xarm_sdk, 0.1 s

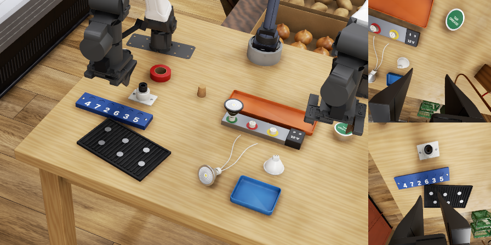R 401 -298 124, 2 2 -100, 10 99 2, 37. L 389 216 125, 7 -2 -100, 1 100 -2, 75. Camera 1507 140 1054, -72 -18 -67, -28 96 6
right.set_servo_cartesian([401.3, -297.5, 123.6, 178.8, 1.1, 174.2])
right.set_gripper_position(421)
left.set_servo_cartesian([389.1, 215.6, 125.2, -179.1, 4.0, 179.6])
left.set_gripper_position(850)

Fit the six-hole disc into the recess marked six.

right.set_servo_cartesian([406.2, -297.9, 119.2, 177.7, 0.1, 169.4])
right.set_gripper_position(285)
